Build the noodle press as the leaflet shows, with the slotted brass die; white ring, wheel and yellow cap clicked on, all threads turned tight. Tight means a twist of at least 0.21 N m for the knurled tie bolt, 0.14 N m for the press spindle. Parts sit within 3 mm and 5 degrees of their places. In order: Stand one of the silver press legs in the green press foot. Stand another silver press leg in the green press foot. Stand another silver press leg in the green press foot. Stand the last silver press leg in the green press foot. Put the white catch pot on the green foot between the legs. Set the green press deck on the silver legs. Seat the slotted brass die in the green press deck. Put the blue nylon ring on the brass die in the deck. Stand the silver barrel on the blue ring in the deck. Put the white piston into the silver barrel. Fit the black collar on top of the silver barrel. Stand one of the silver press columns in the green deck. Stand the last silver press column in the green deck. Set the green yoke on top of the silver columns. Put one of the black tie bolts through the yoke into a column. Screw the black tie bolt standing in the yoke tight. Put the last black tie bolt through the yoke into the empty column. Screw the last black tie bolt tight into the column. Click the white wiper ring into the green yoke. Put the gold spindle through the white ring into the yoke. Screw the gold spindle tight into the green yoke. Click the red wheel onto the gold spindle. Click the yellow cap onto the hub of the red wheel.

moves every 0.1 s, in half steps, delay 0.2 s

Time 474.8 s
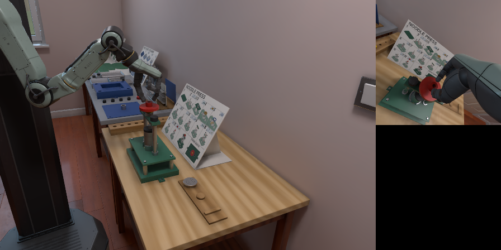C523 R463578504501600501592499539016t520531648i522579650m508554576r486552568e369572490

Rt500499501m500500507r500499506
Rm500501504r500500504
Rm500500502
Rt500496501i499506501
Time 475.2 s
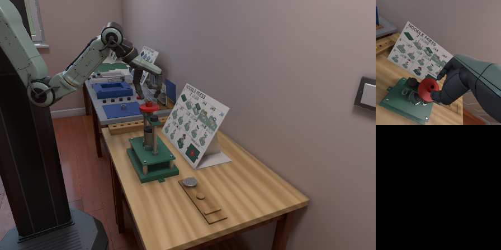C523 R463577504500600501592499539022t519527648i520585650m508552587r487548578e369572490

Rt500484502i499519502
Rt500471501i500531500m500501501
Rt500467498i501531497
Rt500476497i501520497
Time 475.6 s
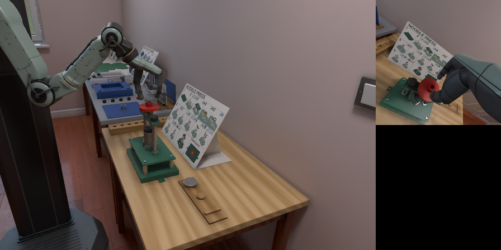C523 R463577503500600501592499539039t519517651i519599652m508551589r487549579e369572490

Rt500488497
hold
hold
hold
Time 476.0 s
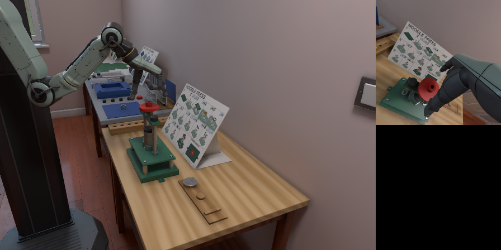C523 R463577503500600501592499539082t519488648i520625648m508552589r487549579e369572490

R498508518t500503501i500492502
R497516541t500506501i500489501
R497526565t500509501i500487501
R495532585t500510500i500490500
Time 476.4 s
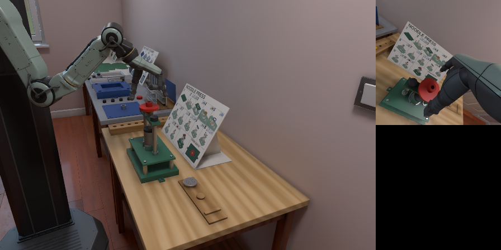C523 R463578506500600501592499539078t519489648i520620650m508552589r487549579e368572492

R495538596500500498500t500510500i500490500
R495538598t500510500i500490496
R493538598502500498500t500510500i500489491
R493538598t500510497i501490486
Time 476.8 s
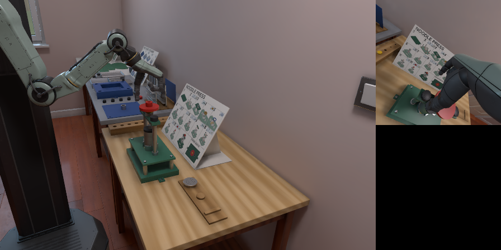C523 R463585525500600500592499539058t520502649i520605650m508552589r487549579e364574498

R495540598502500498500t500511490i502491485
R495538600t502511483i502492490
R495538600502500498500t502508484
R495538600t501508490
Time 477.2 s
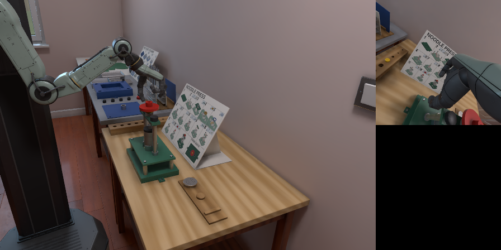C523 R462594547501600501592499539035t520517642i522590633m508552589r487549579e362574504

R495540600502500498500t500504496i500496500
R495538600501500496500
R495538598t500501500
R495540598t500502500
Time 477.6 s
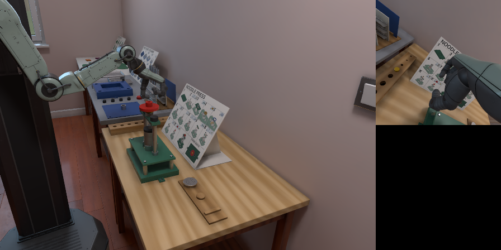C523 R461602569502600501592498539024t522525629i522584630m508552589r487549579e364572512

R495546596t500501500i500499500
R496554591502500498500t501504499i501496499m500500499r500500499
R497564581t501501500i500501500m499500500r500500501
R497576569502500498500t501502500i500501500r500500501
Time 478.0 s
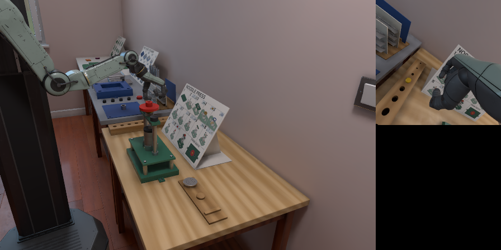C523 R460612590503600501592497539021t522527629i523582630m508552589r487549579e367568521

R497586553t500501500m500500501
R497592537504500497500
R498584518
R501566506502500498500
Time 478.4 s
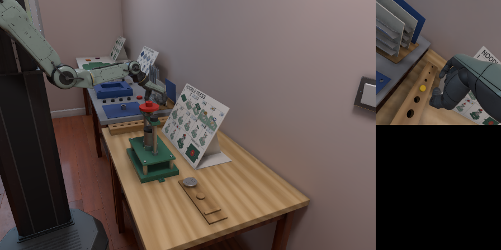C523 R459627604503600500592497539019t523529629i523583630m507552589r487549580e370565528

R502540500
R502516498
R500506498
hold
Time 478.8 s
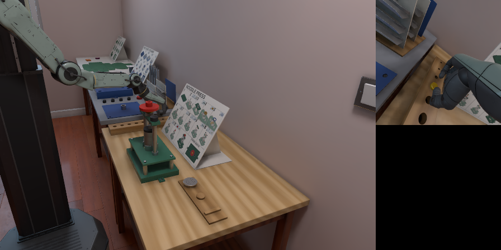C523 R459642606504600501592496539019t522530628i523583630m508552590r487549580e372562531

hold
hold
R500510498
R499522496502500498500
